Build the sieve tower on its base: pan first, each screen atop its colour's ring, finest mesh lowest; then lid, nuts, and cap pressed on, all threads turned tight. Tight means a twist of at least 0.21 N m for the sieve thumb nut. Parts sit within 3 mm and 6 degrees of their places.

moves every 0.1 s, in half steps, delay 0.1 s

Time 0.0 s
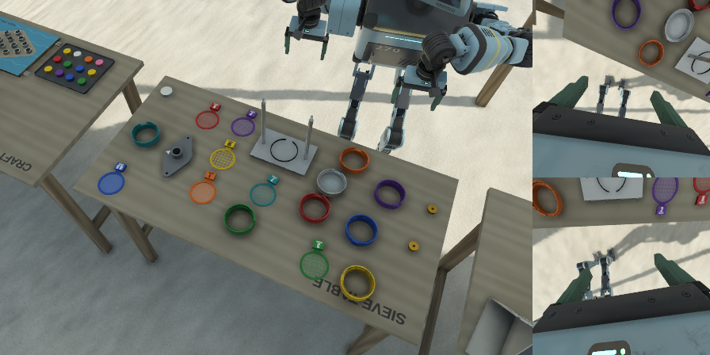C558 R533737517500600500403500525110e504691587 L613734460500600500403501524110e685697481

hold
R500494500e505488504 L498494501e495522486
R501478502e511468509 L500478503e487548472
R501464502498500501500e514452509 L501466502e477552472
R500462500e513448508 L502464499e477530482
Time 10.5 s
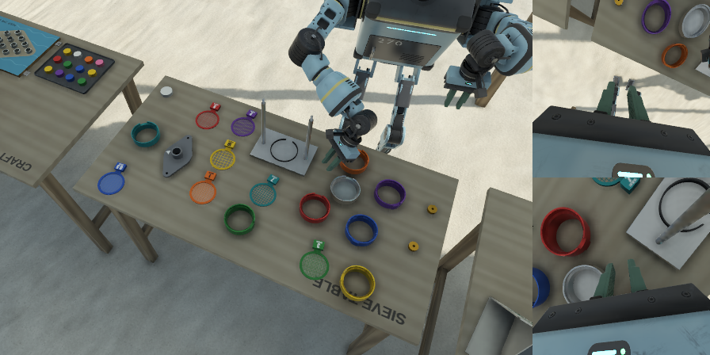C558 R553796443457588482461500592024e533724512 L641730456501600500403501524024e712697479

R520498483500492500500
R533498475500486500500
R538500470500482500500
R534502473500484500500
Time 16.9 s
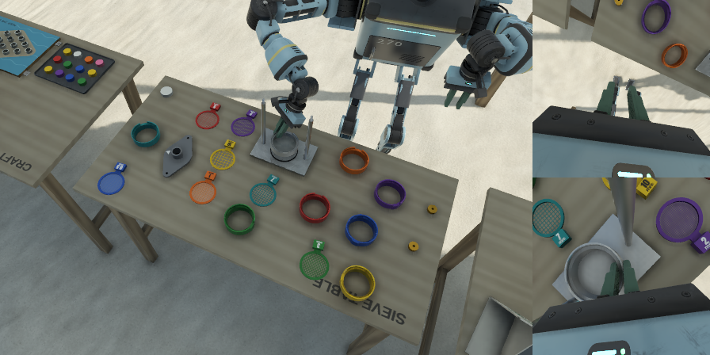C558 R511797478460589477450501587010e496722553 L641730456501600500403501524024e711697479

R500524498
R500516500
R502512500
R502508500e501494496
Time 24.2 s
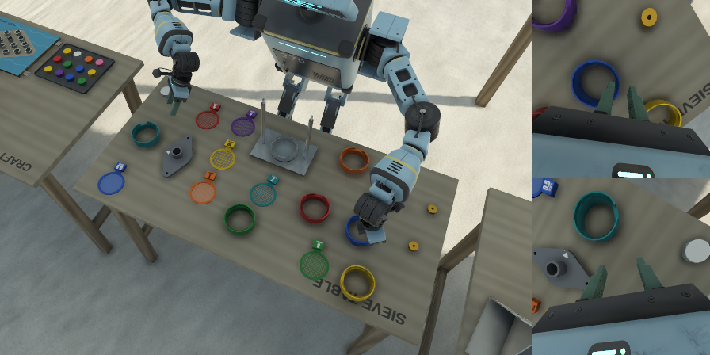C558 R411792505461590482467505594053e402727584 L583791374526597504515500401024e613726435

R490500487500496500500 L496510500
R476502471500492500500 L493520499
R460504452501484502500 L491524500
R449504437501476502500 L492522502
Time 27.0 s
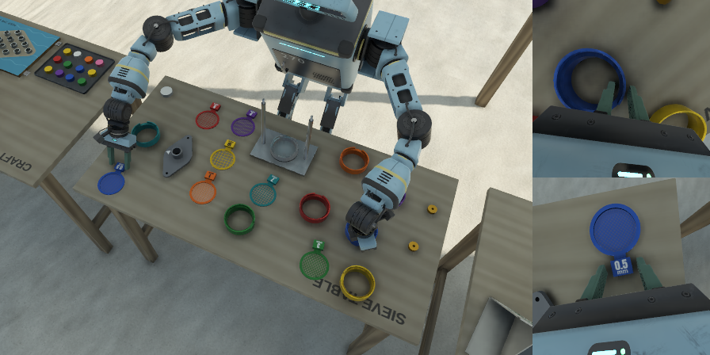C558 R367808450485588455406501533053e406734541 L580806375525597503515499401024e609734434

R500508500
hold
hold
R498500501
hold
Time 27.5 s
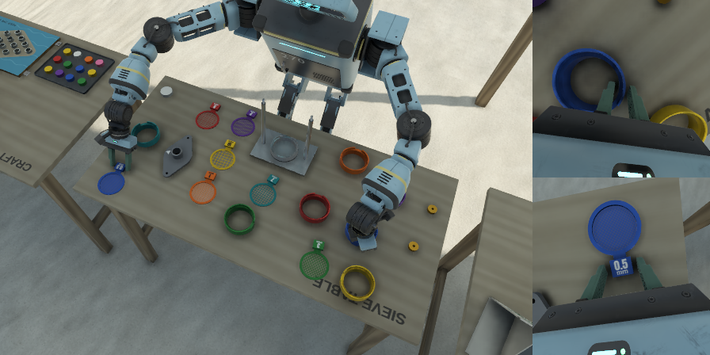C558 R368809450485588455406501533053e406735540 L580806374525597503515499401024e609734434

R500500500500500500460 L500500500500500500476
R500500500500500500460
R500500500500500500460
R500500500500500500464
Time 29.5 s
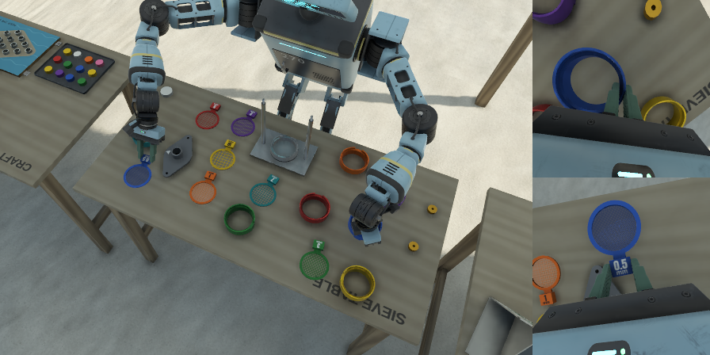C558 R399793448484588455406500534035e405721546 L580793374525597503515499401009e611728435

R601488491501510497500e515476467
R601490491501510497500e517482461
R598494493502508499500e520486458
R592498493500504500500e522486457
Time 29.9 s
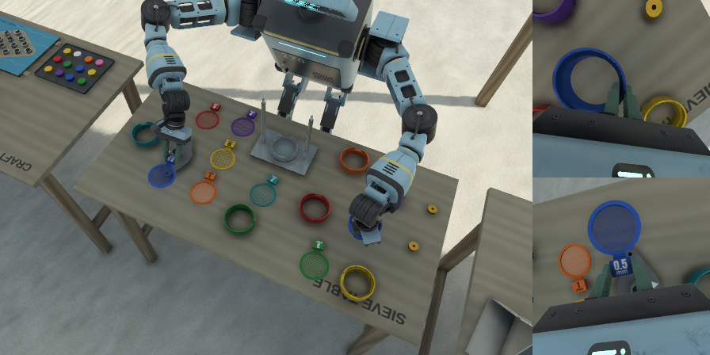C558 R421791446482588457408501540035e408717539 L580794375525597503515499401009e611728435

R580506496
R560506497
R540510497
R519504498
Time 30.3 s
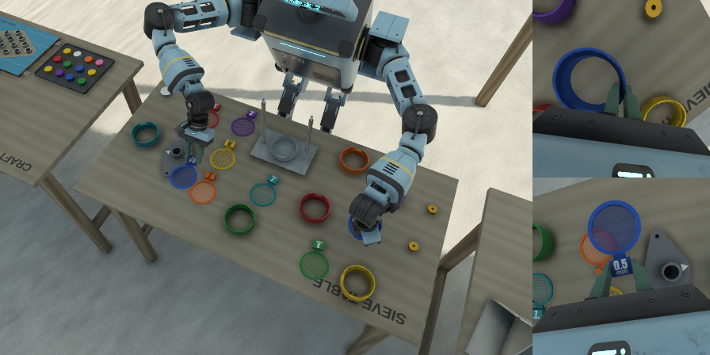C558 R438791446481588457409501541035e412715531 L580793375525597503515499401009e611728435

hold
R500500500
hold
B499500500
B491500500
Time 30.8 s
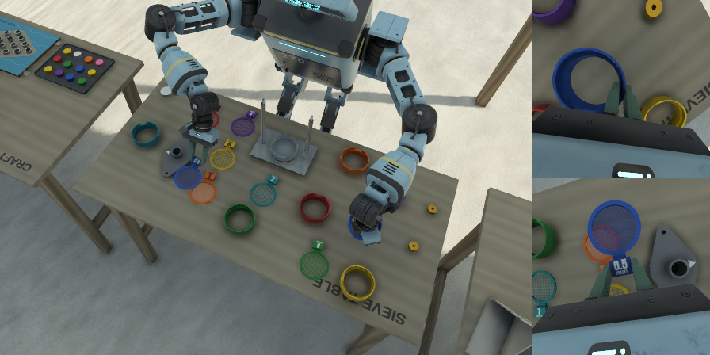C558 R441792445482589457409501541035e412716529 L580793375525597503515499401009e611728435

B477499500
B462498500
B451497500
B445496499
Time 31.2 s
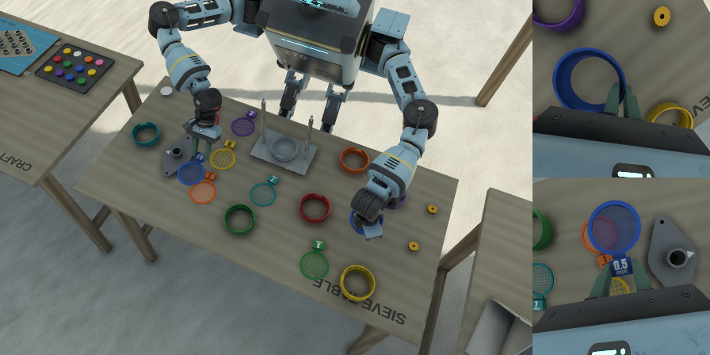C558 R444793453482589458409501541035e416716537 L583794382525597504515500401009e614728443

B446496499
B454497500
B466498500
B481499500
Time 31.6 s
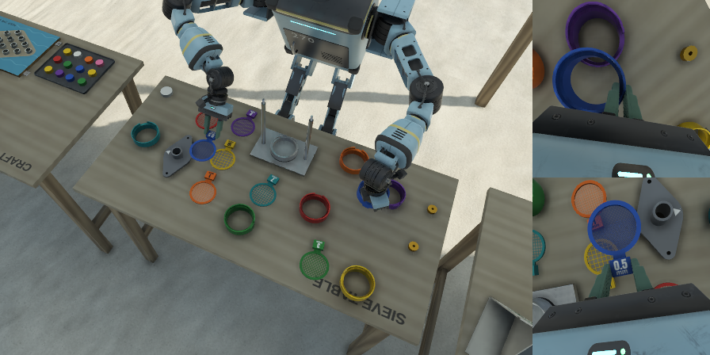C558 R452792476481588457409501541035e424716559 L591793405525597503515499401009e622728464

hold
L498504496502500499500
hold
L500500500
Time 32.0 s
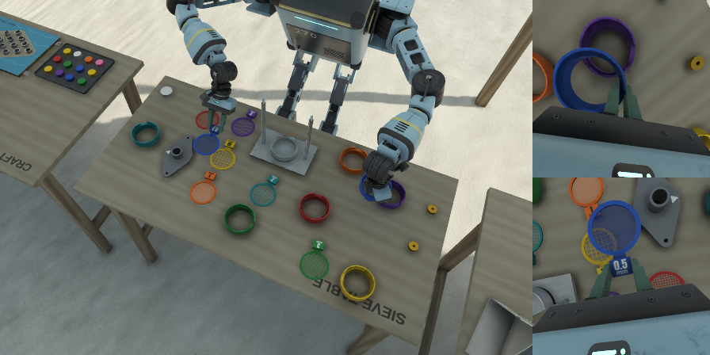C558 R454792480481589457409501541035e426716564 L593793409525597503515499401009e624728469

hold
hold
R500500500
hold
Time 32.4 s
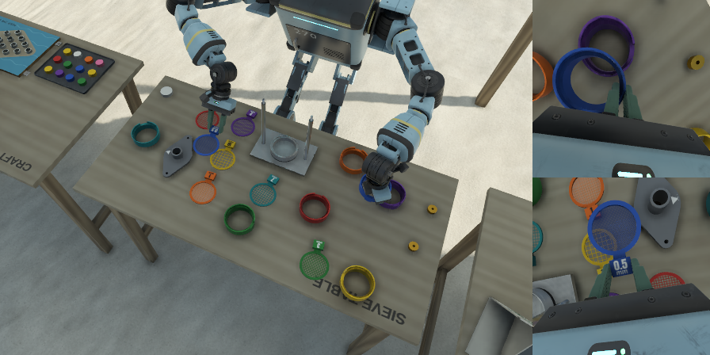C558 R454792480481589457409501541035e426716564 L593793409525597503515500401009e624728469

hold
L493496514500506500500
L483494530500514500500
L474490549500526500500
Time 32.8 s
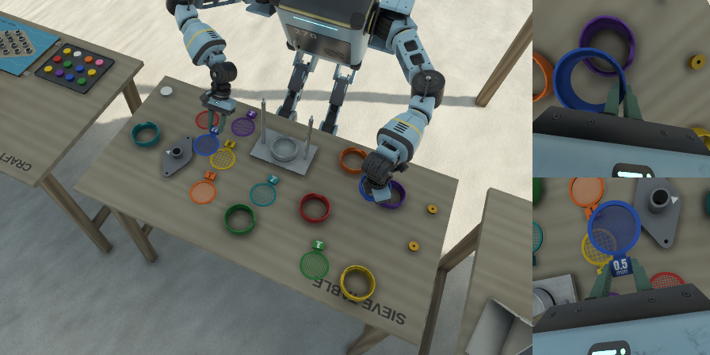C558 R454792480481589457409501541035e426715564 L593793410525597503513500401009e625728469

L467488566503536501500
L464486574503544501500
L462486575500552500500e534480511
L461486573500556500500e527480510
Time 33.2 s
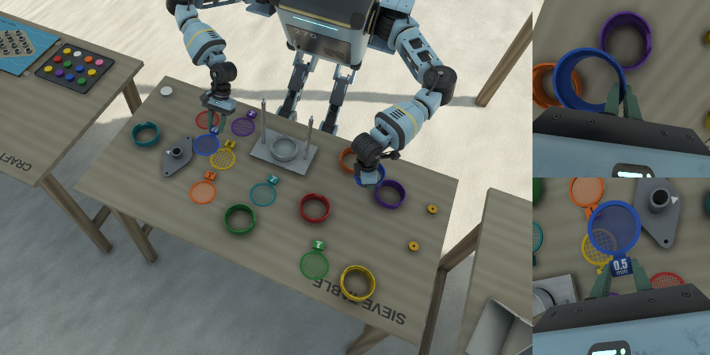C558 R454792480482589457409501541035e426715564 L586791423525597496487499401009e633725471

L464486570503556501500e519486507
L465488567503556501500e513490505
L465492562502556499500e508492503
L464492561502556499500e503492503
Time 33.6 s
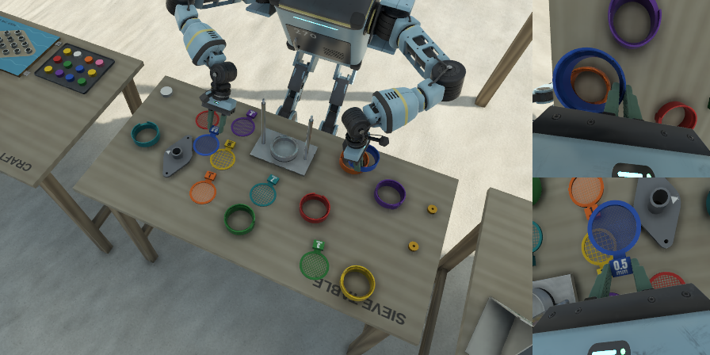C558 R454792480482589457409501541035e426716564 L578788439521597486447499415009e638721473

L461490560502558499500e503494501
L461492558501558502500e498494501
L460494556501558502500e493494499
L459494554502558499500e488494497
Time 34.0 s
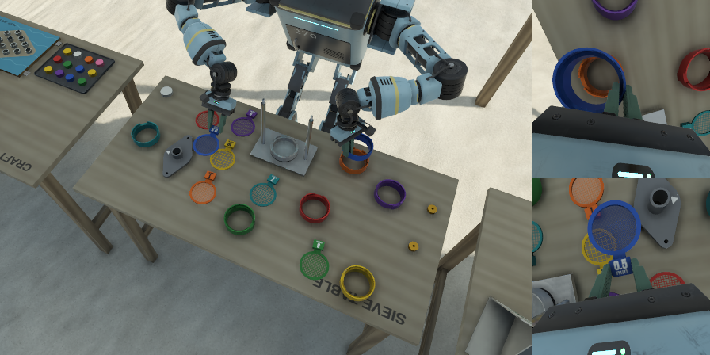C558 R454792480481589457409501541035e426716564 L570786452513597478416499446009e638720473

L459494554502558499500e485494496
L456494553500558500500e480492496
L454494554501558502500e480490496
L454496554500558500500
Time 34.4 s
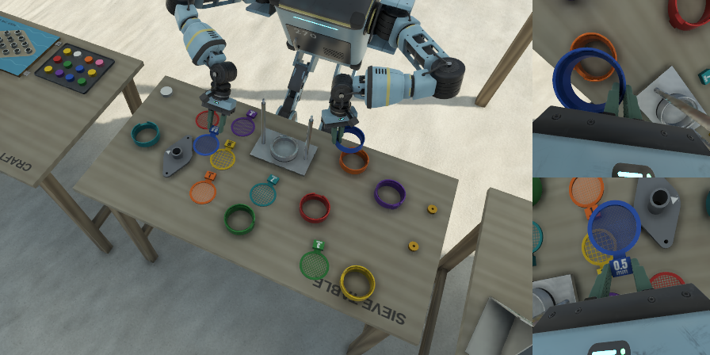C558 R454792480481589457409501541035e426715564 L561785464503597474401500488009e635718472

L452496553500558500500
L449498552503556501500
L447498553503558501500
L444498550500558500500e453494493
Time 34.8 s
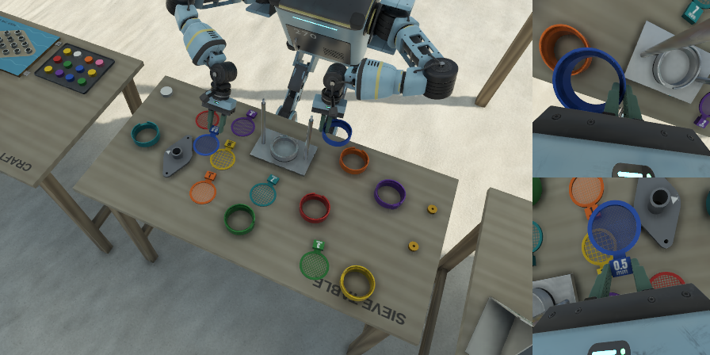C558 R454792480481589457409501541035e426716564 L550784475492597476405500532009e629718471

L440500547498556501500e447496494
L432504544501556502500e442502494
L426510536501556502500e438508494
L422510516500554500500e441506496
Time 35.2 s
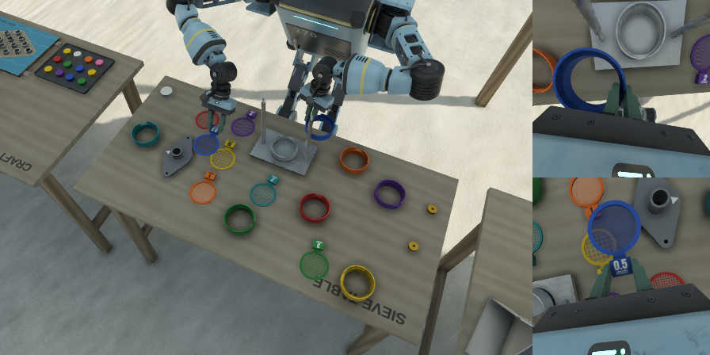C558 R454792480481589457409501541035e426715564 L537785486482597482428500569009e618717469

L420516497500552500500
L429520475498546501500
L442522461499538503500
L461518458501528502500
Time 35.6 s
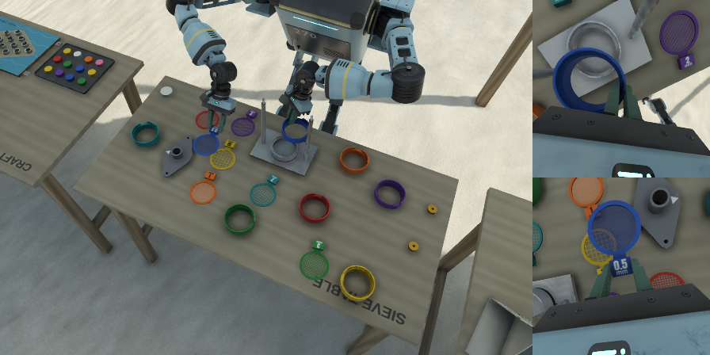C558 R454792480481589457409501541035e426715564 L522788487478597489456500590009e605721469

L478512466500518500500
L490506483498508501500
hold
hold
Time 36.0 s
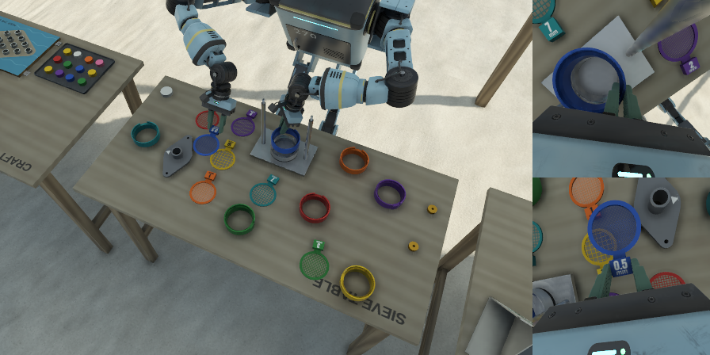C558 R454792480481589457409501541035e426715564 L514791480475597494474499597009e602724469

hold
L498504496497496499500
L496510495497494499500
L497514497498496501500
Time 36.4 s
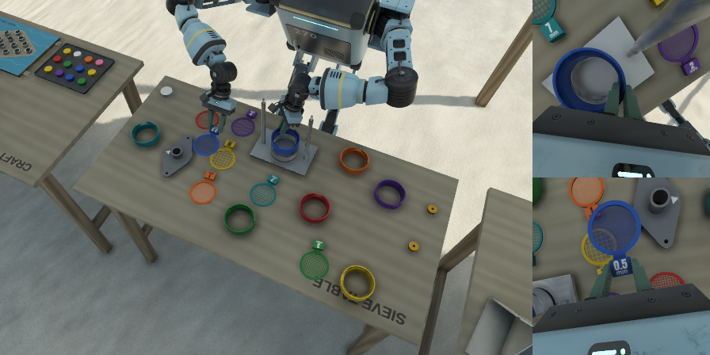C558 R454792480481589457409501541035e426715564 L514791479475597493473500596009e602724469

L499514498
L502512499
L502510499
L500508500
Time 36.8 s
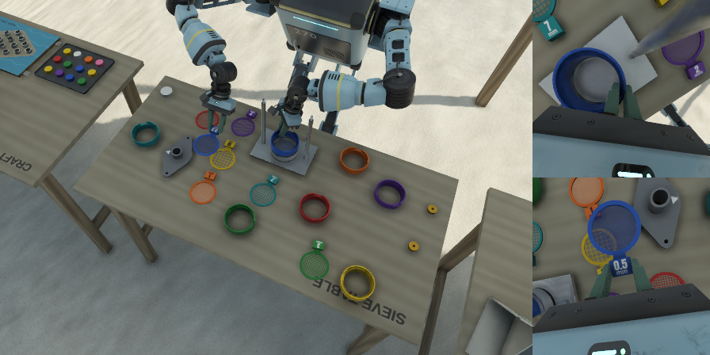C558 R454792480481589457409501541035e426715564 L513794479475596492471501596009e601726469

L500506500e498494501
L501506502e498496501
L499504503500502500500
L501504502
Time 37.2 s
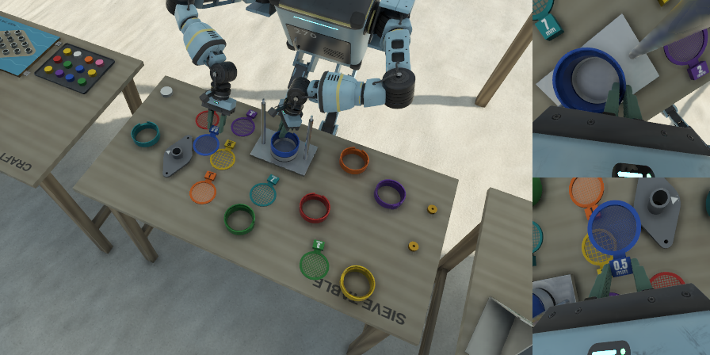C558 R454792480481589457409501541035e426715564 L513796479475596492471501596009e601726469

L500500500
hold
hold
L500500500500500500515
hold
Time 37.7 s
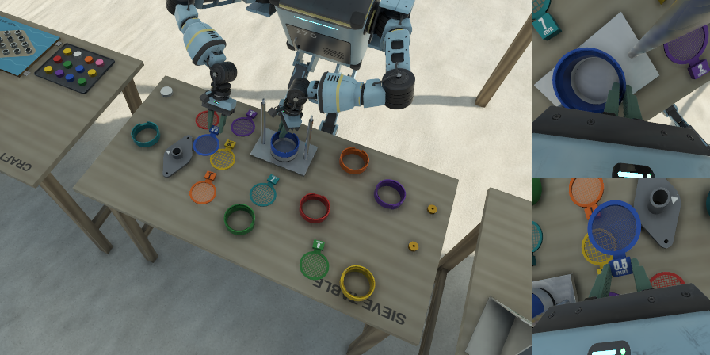C558 R454792480481589457409501541035e426715564 L513796479475596492472501596009e601726469

hold
hold
R507500506
R519498518
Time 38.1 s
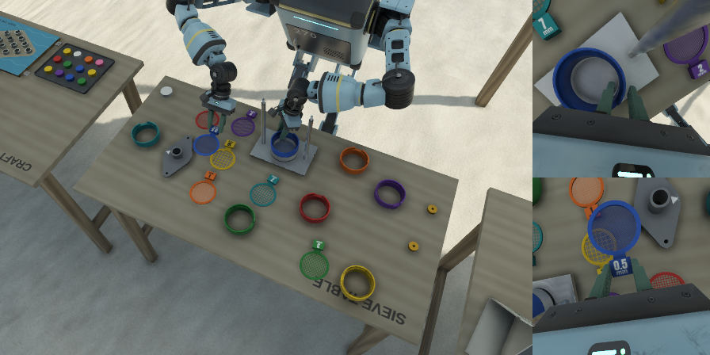C558 R454792480481589457409501541035e426715564 L513796479475596492472501596024e601726469

R536494536 L500492500
R555490552 L500476500
R569488563e502484504 L503460501
R579488567 L507452501
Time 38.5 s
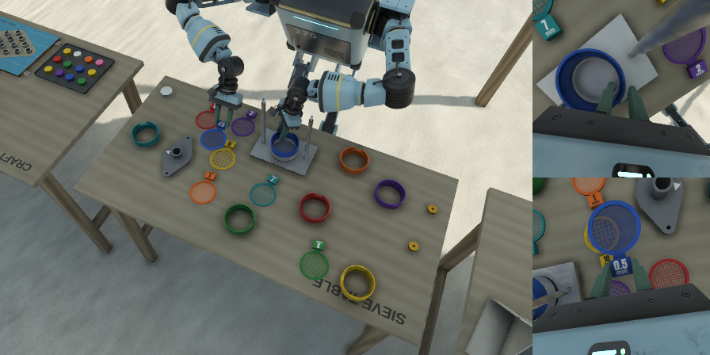C558 R462791487482589457409501541035e425715565 L513794479475597492472501596024e601725469

R586490568 L525452506
R591488564e523488468 L551456510e552468503
R594490560e534484454 L577470509e573474501
R598488554500500500500e546484441 L593488506e591488502
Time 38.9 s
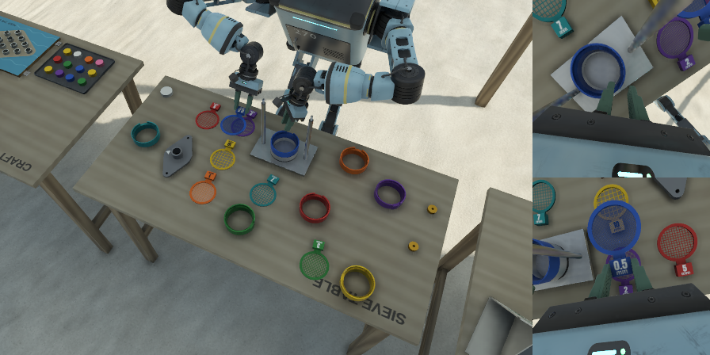C558 R480788502481588457409501541035e428712561 L519784480475596492472501596024e608720469

R603488541e560486429 L600506498
R607486528e577492418 L601516484
R606486506e587494420 L598526474
R603488479e593492429 L595532472502502499500
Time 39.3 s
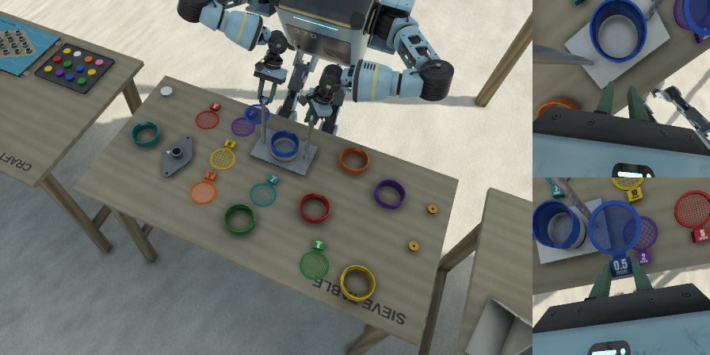C558 R502785512481588457409501541035e442709546 L541784479475596492472501596024e630719471

R592490451499500498500e588498442 L595532472
R576494425499500498500e572504456 L597530471
R550504413 L592530471
R526512413 L580528474
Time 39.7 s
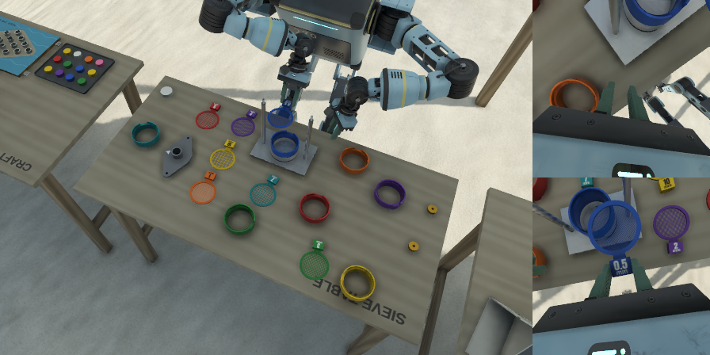C558 R522783502481588457409500542035e460708533 L562791473475596493473500596024e652724478

R508514422 L563522480
R498514444 L546516485
R493510466 L529510491
hold
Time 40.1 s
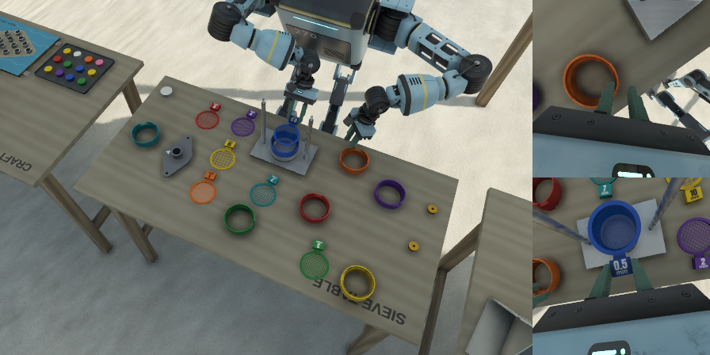C558 R526786486481589457409501542035e466713529 L576796468475596493473500596024e665728487

R497500497
hold
L500500500500502500500
hold
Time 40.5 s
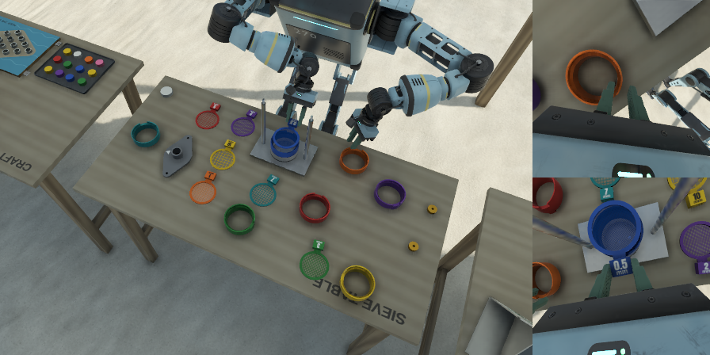C558 R525786484481588457409501542035e465713529 L578796468475597493473500596024e666728488

hold
R498510501505500497500 L496510495
R496520502511500495500e496510500 L494520492
R496522500e497510499 L496532495
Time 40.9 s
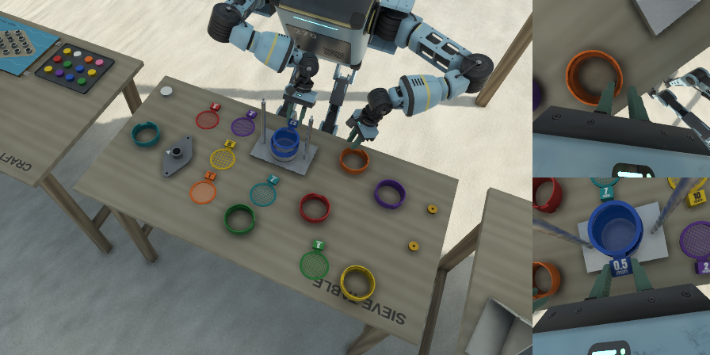C558 R525787484482589458409501541035e465714529 L577797468475596493474500596024e665729487

R497516499e499508498 L499536498
R500512500e505504497 L501530502
R499508498e505502497 L501522502
R499510498499500503500e503508497 L500514500
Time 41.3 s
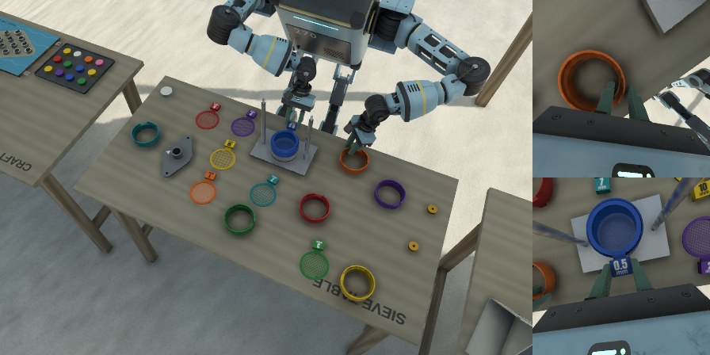C558 R524791484483591461409501542035e465715529 L577804467475596493473500596024e664731486

R499508498495500503500e503506497 L499506498
R501512502495500503500e505504496 L500506500
R501510502495500503500
hold
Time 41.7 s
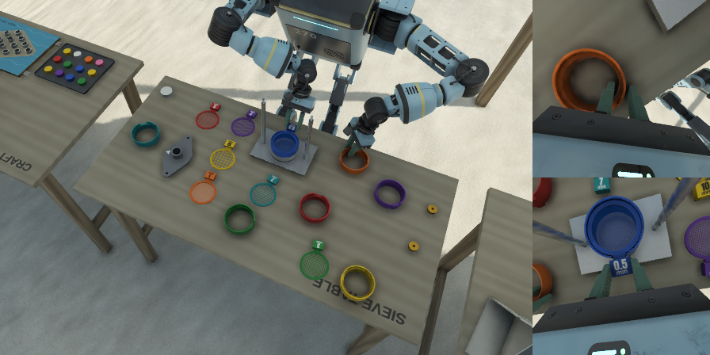C558 R524793484482589459409501542035e466717528 L577806467475596493474500596024e663732486

hold
hold
R500500500500500500518 L500500500501500497476
hold
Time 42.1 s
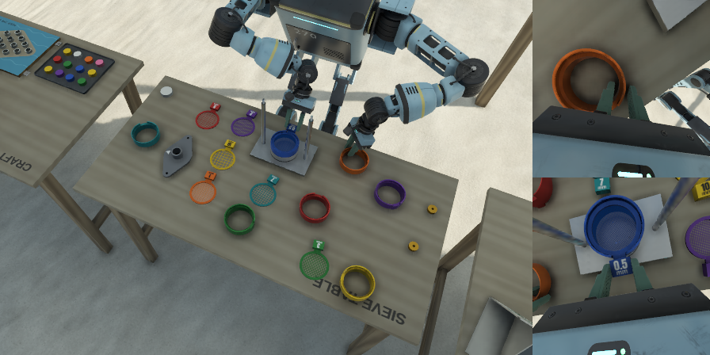C558 R524794484481589458409500542035e466717528 L577806467475597493473500596024e663732486

L500500500500500500500
hold
hold
hold
R498492501
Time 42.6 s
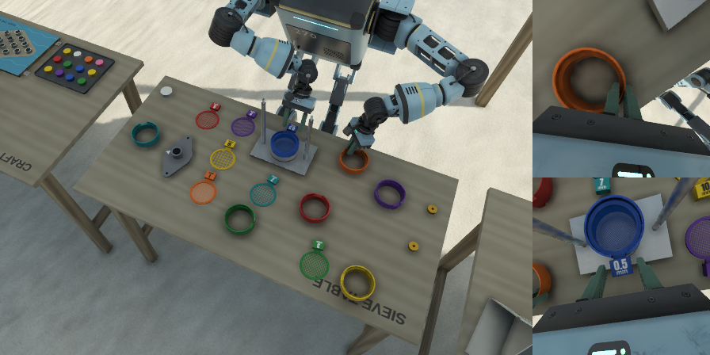C558 R524794484481589458409500542053e466717528 L577806467475597493474500596009e663731486

R498476501
R492462502 L498492501
R477458508 L498476501
R452464515 L488458508
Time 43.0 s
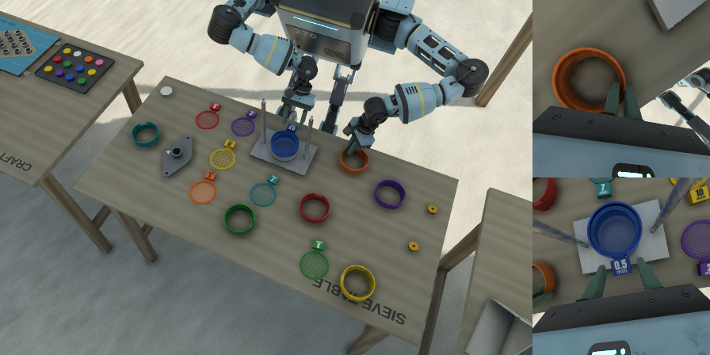C558 R523789484481589458409500542053e465714529 L577806467475597493474500596009e663731486

R422476523500498500500e432474544 L469444519
R403488523500496500500 L449442532e464472475
R395498520500496500500 L433446546e447470465
R391508508500496500500 L424456555e431470459
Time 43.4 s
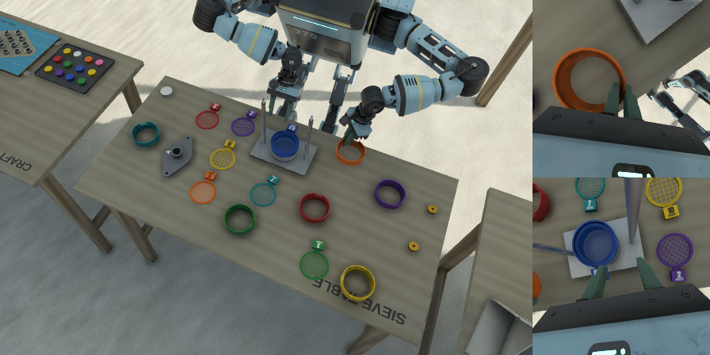C558 R508783488482588457408501540053e451709539 L571795471475597493473500596009e660727483

R394514494501496502500 L418466556501500502500
R399518476501496502500 L414472553
R405520456500496500500 L413474551
R414522438500496500500e482518517 L408478545e393480468
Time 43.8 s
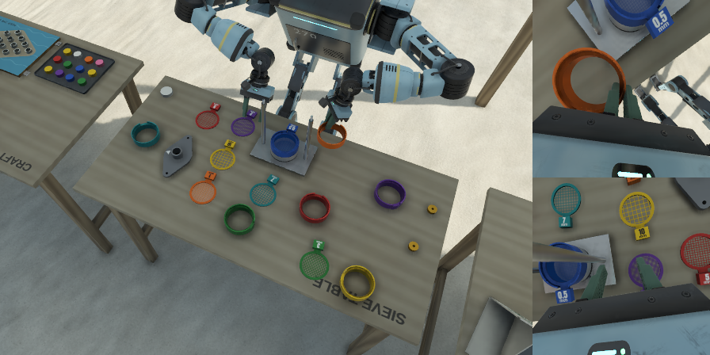C558 R485786487483588457407500537053e435712552 L553786483475597493473500596009e642722474

R426522426501496502500e497516499 L403480534e390478476
R436520417e508522483 L403486514e395484487
R439520411498498501500e516526473 L403492490499500503500e406494493
R444518407e525526464 L411498469
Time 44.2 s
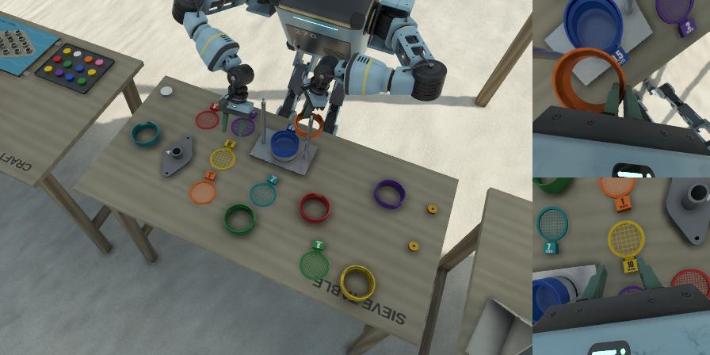C558 R470790474484589457406500535053e433717553 L535783490475597493473500596009e618718469

R448518407500498500500e532532459 L428504454
R453516412e537532456 L447506452
R454518420 L466506460
R464518435 L482506475
